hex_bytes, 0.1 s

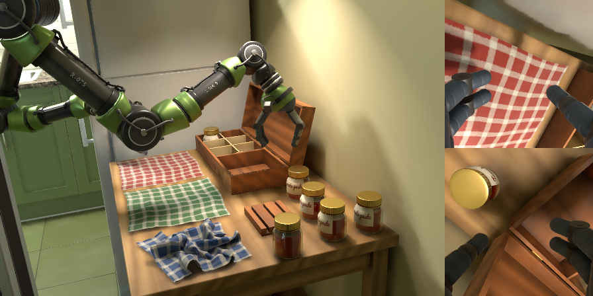R 128 385 1140, 0 100 0, -93 0 36, 65, tips 0 -42 146, 12 41 146, -12 41 147. L -270 456 1414, 34 91 23, 75 -41 52, 59, tips 0 39 145, 12 -37 147, -12 -37 147. Base. Camera 522, -2 33 94, 100 7 0

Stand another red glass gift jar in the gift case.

86076E82F7FE80284F7A580080080080080080080080080080080080080080080087A800800800800800800800800800800800800
